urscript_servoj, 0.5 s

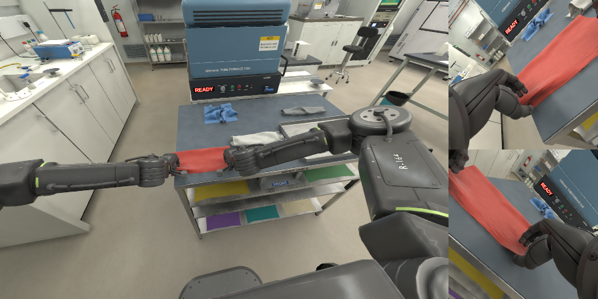R joints 93 41 -117 122 28 -66 98, 503 -105 17, 15 2 -99, 98 9 15, 26, tips 12 20 104, 17 59 105, 3 59 105, -11 60 102, -24 61 92. L joints 91 41 -113 120 29 -65 94, 517 104 18, 15 -2 -99, -98 11 -16, 26, tips 12 -20 104, 18 -59 105, 3 -59 105, -11 -59 102, -23 -61 92. Torso joints 611. Base. Camera 133 -15 502, 68 -13 -72, -19 -98 0
servoj([1.6248, 0.7183, -2.0337, 2.1362, 0.4938, -1.1531, 1.7122]) # right
rq_move(172) # right
set_thumb([0.012, 0.020, 0.104]) # right
set_index([0.017, 0.059, 0.105]) # right
set_middle([0.003, 0.059, 0.105]) # right
set_ring([-0.011, 0.060, 0.102]) # right
set_little([-0.024, 0.061, 0.092]) # right
servoj([1.5863, 0.7207, -1.9771, 2.0865, 0.5078, -1.1323, 1.6436]) # left
rq_move(173) # left
set_thumb([0.012, -0.020, 0.104]) # left
set_index([0.018, -0.059, 0.105]) # left
set_middle([0.003, -0.059, 0.105]) # left
set_ring([-0.011, -0.059, 0.102]) # left
set_little([-0.023, -0.061, 0.092]) # left
set_torso([0.611])
set_base([0.000, 0.000, 0.0000])

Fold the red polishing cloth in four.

servoj([1.6409, 0.7094, -2.0158, 2.1598, 0.6164, -1.2018, 1.7055]) # right
rq_move(166) # right
set_index([0.017, 0.060, 0.105]) # right
set_middle([0.003, 0.060, 0.105]) # right
set_little([-0.024, 0.062, 0.092]) # right
servoj([1.6000, 0.7152, -1.9628, 2.1177, 0.6234, -1.1887, 1.6402]) # left
rq_move(166) # left
set_thumb([0.012, -0.019, 0.104]) # left
set_index([0.018, -0.060, 0.105]) # left
set_middle([0.003, -0.060, 0.105]) # left
set_ring([-0.011, -0.060, 0.102]) # left
set_little([-0.023, -0.063, 0.092]) # left
